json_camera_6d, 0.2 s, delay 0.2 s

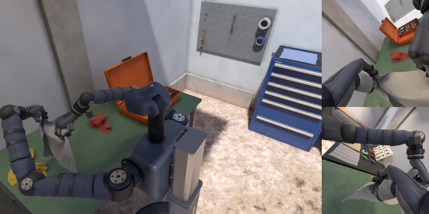R -471 150 1049, -20 87 46, -81 12 -57, 0, tips 16 41 122, 23 55 124, 6 54 124, -10 43 56, -22 42 51. L -609 71 1105, 1 64 77, -7 77 -64, 2, tips 15 -39 124, 23 -56 125, 6 -55 125, -11 -43 56, -22 -42 51. Base. Camera 1803, 1 -82 -58
{"right": {"position": [-0.471, 0.150, 1.049], "rotation": [0.549, 0.487, -0.680, -0.812, 0.119, -0.571], "gripper": 0.000, "thumb": [0.016, 0.041, 0.122], "index": [0.023, 0.055, 0.124], "middle": [0.006, 0.054, 0.124], "ring": [-0.010, 0.043, 0.056], "little": [-0.022, 0.042, 0.051]}, "left": {"position": [-0.609, 0.071, 1.105], "rotation": [0.998, 0.045, -0.048, -0.065, 0.767, -0.638], "gripper": 0.002, "thumb": [0.015, -0.039, 0.124], "index": [0.023, -0.056, 0.125], "middle": [0.006, -0.055, 0.125], "ring": [-0.011, -0.043, 0.056], "little": [-0.022, -0.042, 0.051]}, "base": [0.000, 0.000, 0.000]}

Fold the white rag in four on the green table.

{"right": {"position": [-0.458, 0.159, 1.099], "rotation": [0.527, 0.495, -0.690, -0.830, 0.126, -0.543], "gripper": 0.000, "thumb": [0.016, 0.043, 0.121], "index": [0.023, 0.054, 0.124], "middle": [0.006, 0.052, 0.123], "ring": [-0.011, 0.043, 0.056], "little": [-0.021, 0.041, 0.051]}, "left": {"position": [-0.595, 0.080, 1.155], "rotation": [1.000, -0.004, 0.016, 0.013, 0.759, -0.651], "gripper": 0.000, "thumb": [0.016, -0.048, 0.121], "index": [0.022, -0.051, 0.124], "middle": [0.006, -0.051, 0.123], "ring": [-0.010, -0.043, 0.056], "little": [-0.021, -0.041, 0.052]}, "base": [0.000, 0.000, 0.000]}
